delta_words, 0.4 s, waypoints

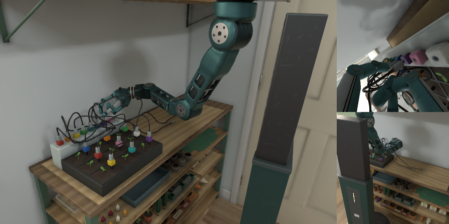R -287 463 1000, -66 53 -53, 75 47 -47, 24, tips 0 -17 148, -19 -11 99, -19 11 152. Base. Camera 1476, 1 41 91, 100 -3 0

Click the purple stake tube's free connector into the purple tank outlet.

R right 0 tipaway 0 close 22t500522495i500500500m523487487 B500500500
